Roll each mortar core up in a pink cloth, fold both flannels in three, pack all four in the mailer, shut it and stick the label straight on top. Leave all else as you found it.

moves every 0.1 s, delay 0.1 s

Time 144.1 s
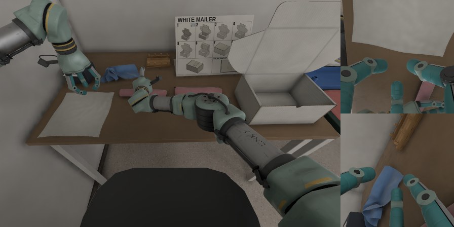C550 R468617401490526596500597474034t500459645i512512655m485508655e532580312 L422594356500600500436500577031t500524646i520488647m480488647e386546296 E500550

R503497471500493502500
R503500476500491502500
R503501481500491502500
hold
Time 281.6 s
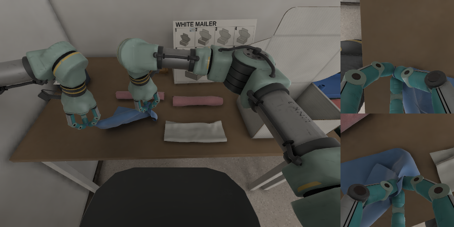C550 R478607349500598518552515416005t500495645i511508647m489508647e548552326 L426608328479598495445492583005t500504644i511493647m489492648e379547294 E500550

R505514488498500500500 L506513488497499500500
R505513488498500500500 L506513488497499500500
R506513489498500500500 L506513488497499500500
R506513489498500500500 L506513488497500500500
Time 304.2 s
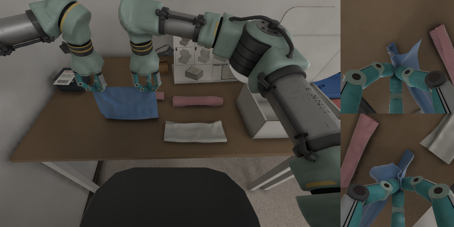C550 R481589355500599511501511401005t500494645i510508647m489507647e547538325 L434589355486598510501490599004t500505645i510492647m490492647e389535302 E500550

R501504486 L501504486
R501504486 L501504486
R501505486 L501505486
R502507486 L501506486
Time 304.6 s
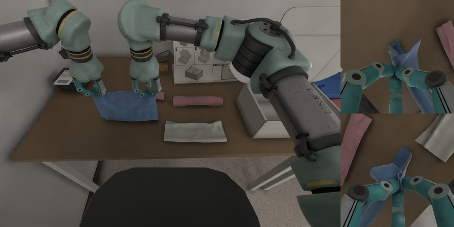C550 R481591351500599511501511401005t500494645i510508647m489507647e549538325 L434591350486598511501489599004t500505645i510492647m490492647e387537301 E500550

R502508485 L501507485
R501509484 L501508485
R501509484 L501509484
R501509484 L501510484
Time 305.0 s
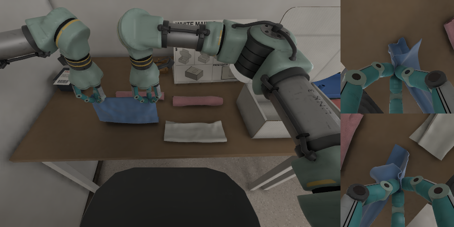C550 R482594346500599511501511401005t500494645i510508647m489507647e551540325 L434594345486598511501489599004t500505645i510492647m490492647e385539299 E500550

R501509485 L501510484
R501510485 L501510485
R501511485 L501510486
R501511485 L501511486
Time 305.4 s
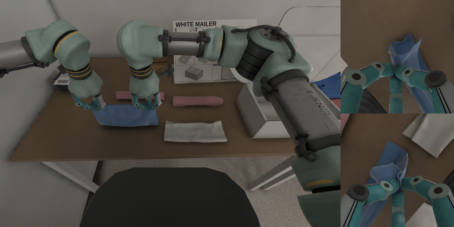C550 R482598341500599511501511401005t500494645i510508647m489507647e552541326 L434598340486598511501489599004t500505645i511492647m490492647e383541297 E500550

R501512486 L501511487
R501512488 L501512487
R501513489 L501513489
R501514491 L501514491
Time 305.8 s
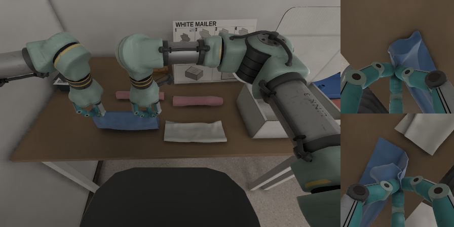C550 R482603336500599511501511401005t500494645i510508647m489507647e552544326 L434603336486598511501489599004t500505645i511492647m490492647e381544296 E500550

R501515493 L501515493
R501516495 L501515495
R501515496 L501515496
R501515497 L501516497
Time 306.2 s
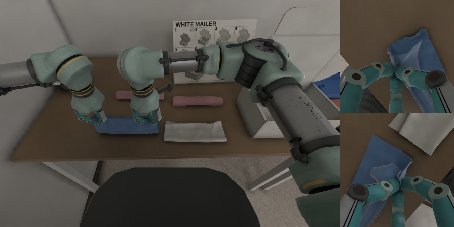C550 R482608334500599511501511401005t500494645i510508647m489507647e552548326 L434608334486598511501489599004t500505645i510492647m490492647e380548295 E500550

R501515497 L501515497
R501515497 L501515497
R501515496 L501514495
R501513494e500518499 L501513494
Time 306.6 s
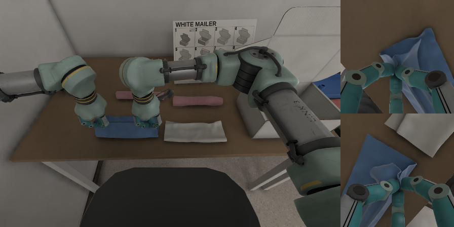C550 R482614333500599511501511401005t500494645i510508647m489507647e552552326 L434614333486598510501490599004t500505645i511492647m490492647e380551295 E500550

R501509491e500513499 L501509491e499510499
R501505488499500500500 L501505488499500500500
R502503486 L501503486
R501501485499500500500 L501500485499499500500
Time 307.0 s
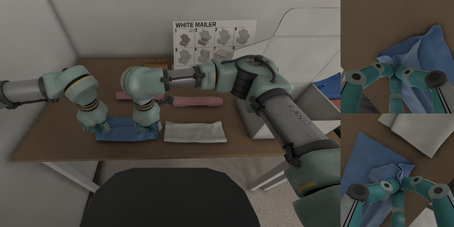C550 R480620331500599510503510401005t500494645i510508647m489507647e550558328 L432620330486599510499490599004t500505645i511492647m490492647e378556293 E500550

R501500485499500500500 L501500485499499500500
R501500485498500500500 L501500485
R501499485 L501500485498500500500
R501499485 L501499486
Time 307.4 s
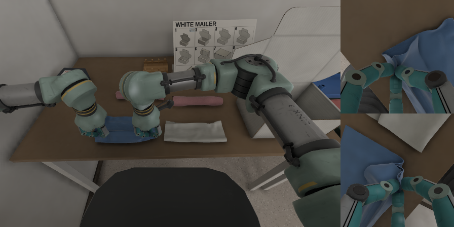C550 R482619326500600509501509400005t500494645i510508647m489507647e552556326 L434619325486599509500491600004t500505645i511492647m490492647e378555293 E500550

R501499488499500500500 L501499488
R501499490 L501499490499500500500
hold
hold
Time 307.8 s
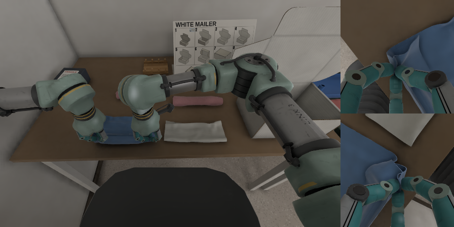C550 R482619322500600507501507400005t500494645i510508647m489507647e551555326 L434619321486599507500493600004t500505645i510492647m490492647e377555292 E500550

hold
hold
hold
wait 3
R501497500498500501500 L501496500498500500500
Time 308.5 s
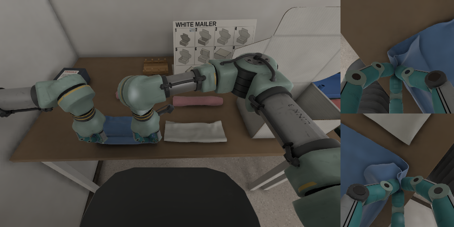C550 R482619321500600507501507400005t500495645i510508647m489507647e551555326 L434620321486599507500493600004t500505645i511492647m490492647e377555292 E500550

R501495502495500501500 L501495502496499499500
R501493505492500500500 L501492505492499497500
R501492507489500500500 L500492507489499496500
R500491509488500500500 L500491509488499496500
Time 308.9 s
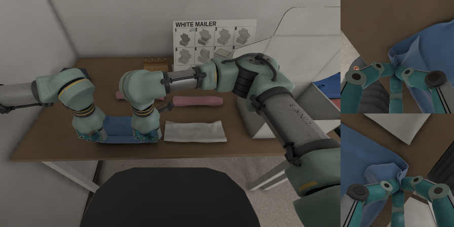C550 R482618322500600501501501400005t500495645i510508647m489507647e552555326 L434618322488599500499500600004t500505645i511492647m490492647e378555292 E500550

R500491510487500500500 L500491510488499496500
R501492510488500500500 L501491510488499497500
R501493510488500500500 L501492510488499498500
R501493511488500501500 L501493511488499500500
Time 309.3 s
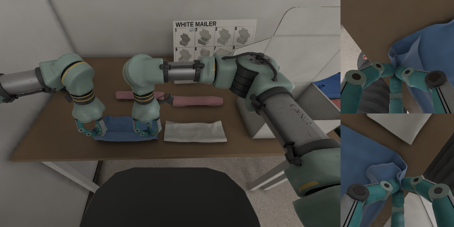C550 R482615325500599485501485401005t500495645i510508647m489507647e552555326 L434616325493599485498515599004t500505645i511492647m490492647e380553294 E500550

R501494511489500500500 L501494511489499500500
R501495512489500500500 L501495512489499500500
R501496511490500500500 L501496511490499500500
R501496511491500500500 L501496512491500501500
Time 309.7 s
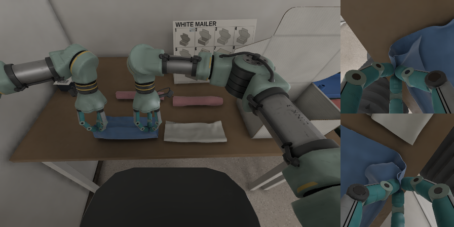C550 R482614329501596471501471404005t500495645i510508647m489507647e549555326 L434614329494596471497529596004t500505645i511492647m490492647e384551299 E500550

R501497511493500501500 L501496511493500501500
R501498511494500500500 L501497511494500500500
R502499511496500500500 L501499511496499500500
R501501511497500500500 L501501511496499500500
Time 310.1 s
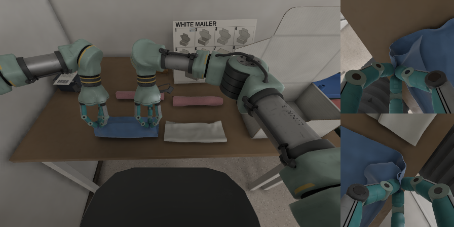C550 R482613333500593462501462407005t500495645i510508647m489507647e546556325 L434613333494592462497537593004t500505645i511492647m490492647e389550304 E500550

R501502511497500500500 L501502511
R501504510 L501503511498500500500
R501504510498500500500 L500504510498500500500
R501505509 L501505510
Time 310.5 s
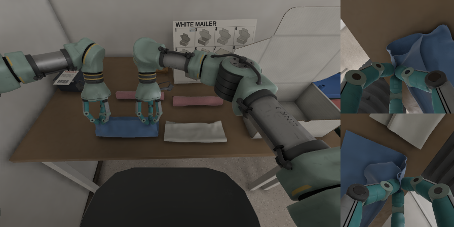C550 R482614338500591459501459409005t500495645i510508647m489507647e542557325 L434614337494591459496541591004t500505645i511492647m490492647e393550307 E500550

R501504510 L501505509
R501505509 L501505509
R501504508 L501504508
R502503505 L501503505
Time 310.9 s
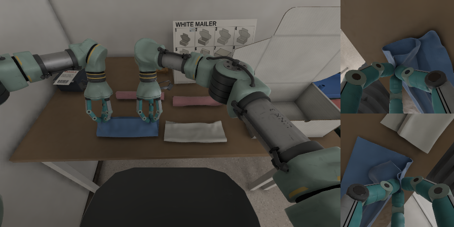C550 R482616341500591458501458409005t500495645i510508647m489507647e539558324 L434617341495591458496542591004t500505645i511492647m490492647e396550309 E500550

hold
L501499500
hold
hold
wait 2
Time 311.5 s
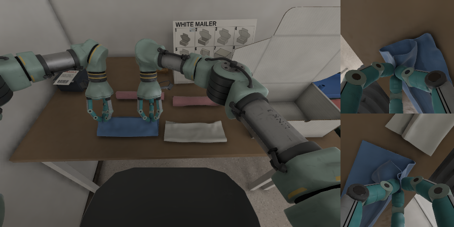C550 R482617343500591458501458409005t500495645i510508647m489507647e538559324 L434617342494591458496542591004t500505645i511492647m490492647e397551310 E500550

hold
L501498498
hold
hold
L501498499
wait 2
R501497498 L501496498
R500494497499500500500 L501494497499500500500
R501491496498500500500 L501491496498500500500
R501489495498500500500 L501489495
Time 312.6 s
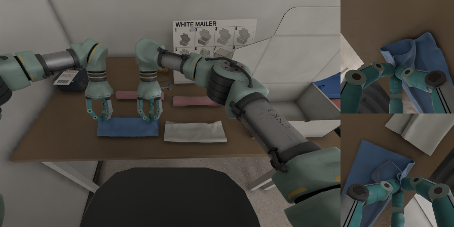C550 R482617342500591458501458409005t500495645i510508647m489507647e538559324 L434617342494591458496542591004t500505645i511492647m490492647e397550310 E500550

R501489493497500500500 L501488493497500501500
R501489491497500500500 L501489491497500501500
R501491489497500500500 L501492489496500500500
R502493488497500500500 L501494488496500500500
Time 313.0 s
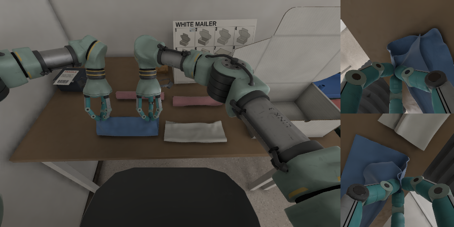C550 R482613341501589455501455411005t500495645i510508647m489507647e538557324 L434613340494589455496545589004t500505645i511492647m490492647e397548310 E500550

R502496487497500500500 L501496487
R502497487497500500500 L501496487497500500500
R501497486497500500500 L501497486
R501498486 L501497486498499500500
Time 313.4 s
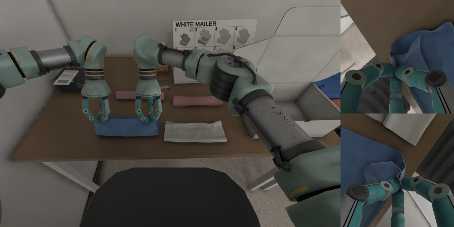C550 R482612337501588452501452412005t500495645i510508647m489507647e540556324 L434612336494587452496548588004t500505645i511492647m490492647e396548309 E500550

R501498486 L501498486
R501499486499500500500 L501498487
R502499486 L501499487
R501500486 L501500487
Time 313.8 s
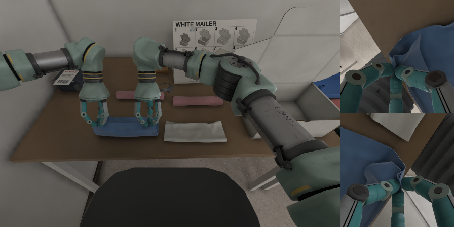C550 R482611332501587450501450413005t500495644i510508647m489507647e542557325 L434612332495587450495550587004t500505645i511492647m490492647e393548307 E500550

R501502487 L501502487
R501503488 L501503488
R501506492 L501506492
R501508496 L501509496
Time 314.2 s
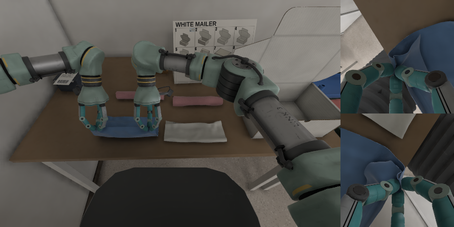C550 R482612328501587450501450413005t500495644i510508647m489507647e544558325 L434612328495587450495550587004t500505645i511492647m490492647e391549305 E500550

R501510501 L501510500
R501510503 L501509503
R501507506501500501500 L501506507
R502503509 L501503509501500500500
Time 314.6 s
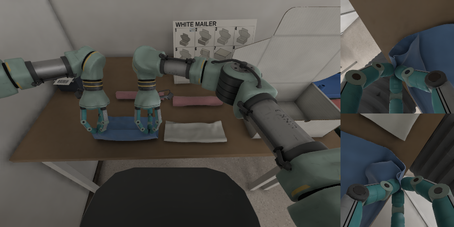C550 R482616328501586450501450414005t500495644i510508647m489507647e544561325 L434616327495586450495550587004t500505645i511492647m490492647e391551305 E500550

R502500511502500500500 L501501510502501500500
R501500511502500500500 L501500511
R500500511503500500500 L501499511502500500500
R501500511 L501499511502500500500
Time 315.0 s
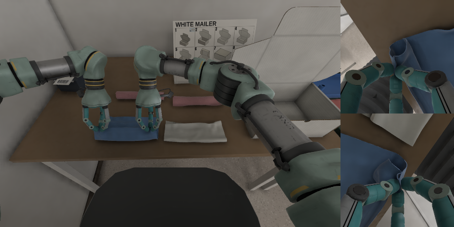C550 R482617332501587451501451413005t500495644i510508647m489507647e542561324 L434617331494587451496549587004t500505645i511492647m490492647e393552307 E500550

R501500510502500500500 L501500511503500500500
R501501510502500500500 L501501511
R501501510503500500500 L501502511503500500500
R501502511503500500500 L501502511
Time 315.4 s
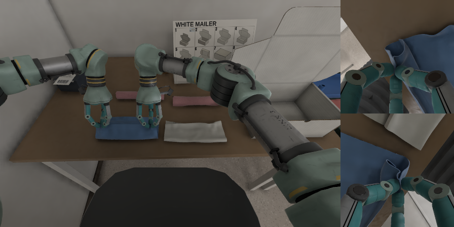C550 R482618336501588453501453412005t500495644i510508647m489507647e540561324 L434618336495588453496546588004t500505645i511492647m490492647e395551308 E500550

R501502511503500500500 L500502511503500501500
R501503510503500500500 L500502510503500501500
R501502508503500500500 L501502508503500500500
R501502505 L501501506502500500500
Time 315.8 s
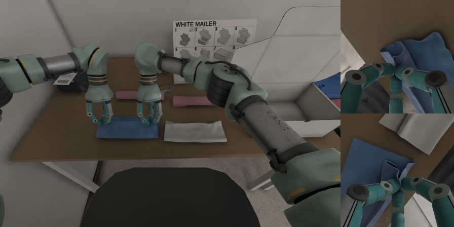C550 R482619340501590456501456410005t500495644i510508647m489507647e538561324 L434619340494590456496544590004t500505645i511492647m490492647e397552310 E500550

R501500502
hold
L501499499
hold
